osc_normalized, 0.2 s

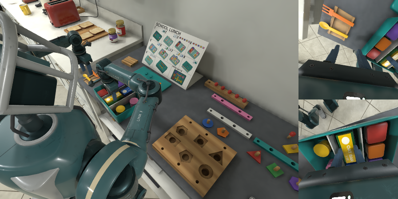R 412 153 65, 0 0 -100, 33 94 0, 33. L 458 379 128, -1 1 -100, -4 -100 -1, 54. Base. Camera -7 -372 730, 56 37 -74, 52 -85 -3

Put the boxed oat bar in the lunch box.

[0.000, 0.000, 0.000, 0.005, 0.001, 0.000, 0.49, 0.000, 0.000, 0.000, 0.000, 0.000, 0.000, 0.03, 0.000, 0.000, 0.000]
